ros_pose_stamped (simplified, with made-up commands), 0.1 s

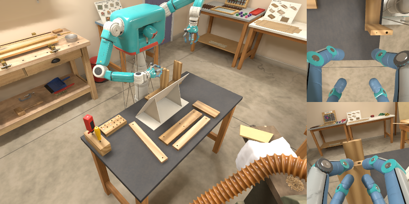R 336 -105 256, 7 100 -6, 57 -9 -82, 22, tips 0 -18 123, 18 0 123, 0 17 123, -18 0 123. L 412 154 426, -1 -1 -100, -72 -70 1, 56, tips 0 35 123, 34 0 123, 0 -34 123, -34 0 123. Base. Camera 1195 -1084 1033, -52 55 -65, 72 69 1
right_pose: {position: {x: 0.3363, y: -0.1045, z: 0.2559}, orientation: {x: -0.701, y: -0.197, z: -0.228, w: 0.646}}
right_gripper: {position: 0.0218}
right_thumb: {thumb_x: 0.0000, thumb_y: -0.0179, thumb_z: 0.1227}
right_index: {index_x: 0.0178, index_y: 0.0000, index_z: 0.1228}
right_middle: {middle_x: 0.0000, middle_y: 0.0174, middle_z: 0.1230}
right_ring: {ring_x: -0.0175, ring_y: 0.0000, ring_z: 0.1230}
left_pose: {position: {x: 0.4115, y: 0.1538, z: 0.4259}, orientation: {x: 0.921, y: -0.388, z: -0.005, w: 0.006}}
left_gripper: {position: 0.0556}
left_thumb: {thumb_x: 0.0000, thumb_y: 0.0347, thumb_z: 0.1231}
left_index: {index_x: 0.0343, index_y: 0.0000, index_z: 0.1228}
left_middle: {middle_x: 0.0000, middle_y: -0.0343, middle_z: 0.1233}
left_ring: {ring_x: -0.0343, ring_y: 0.0000, ring_z: 0.1235}
base: {forward: 0.0000, left: 0.0000, turn_left: 0.000}

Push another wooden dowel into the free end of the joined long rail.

right_pose: {position: {x: 0.3232, y: -0.0979, z: 0.2263}, orientation: {x: -0.661, y: -0.252, z: -0.268, w: 0.654}}
right_thumb: {thumb_x: 0.0000, thumb_y: -0.0180, thumb_z: 0.1227}
right_index: {index_x: 0.0179, index_y: 0.0000, index_z: 0.1228}
right_middle: {middle_x: 0.0000, middle_y: 0.0168, middle_z: 0.1231}
right_ring: {ring_x: -0.0172, ring_y: 0.0000, ring_z: 0.1232}
left_pose: {position: {x: 0.4119, y: 0.1541, z: 0.4254}, orientation: {x: 0.921, y: -0.388, z: -0.005, w: 0.006}}
left_gripper: {position: 0.0552}
left_thumb: {thumb_x: 0.0000, thumb_y: 0.0348, thumb_z: 0.1230}
left_index: {index_x: 0.0344, index_y: 0.0000, index_z: 0.1227}
left_middle: {middle_x: 0.0000, middle_y: -0.0344, middle_z: 0.1233}
left_ring: {ring_x: -0.0344, ring_y: 0.0000, ring_z: 0.1234}
base: {forward: -0.0001, left: 0.0000, turn_left: 0.000}
